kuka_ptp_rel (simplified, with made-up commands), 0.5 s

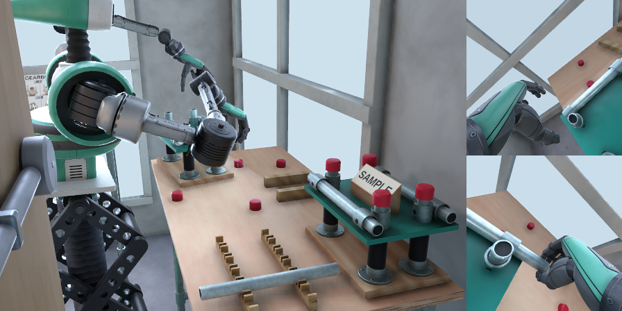R joints 70 20 -68 108 34 -98 70, 479 30 157, 0 0 -100, 100 3 0, 21, tips 15 30 125, 21 66 125, 3 65 126, -12 60 122, -28 61 110. L joints 8 133 -7 115 124 -35 9, 463 349 282, 0 1 -100, -99 16 0, 87, tips 15 4 124, 24 -98 125, 6 -98 125, -10 -41 66, -21 -39 59. Torso joints 294. Base. Camera -53 -1271 566, 36 88 -32, 92 -39 -3

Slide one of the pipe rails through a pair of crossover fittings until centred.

R: PTP_REL {A1 0.35, A2 -2.48, A3 -0.55, A4 -1.84, A5 -0.63, A6 -0.37, A7 0.53}
R: GRIP(6.1)
L: PTP_REL {A1 0.01, A2 -0.09, A3 -0.05, A4 -0.06, A5 0.00, A6 -0.02, A7 -0.10}
L: GRIP(88.0)
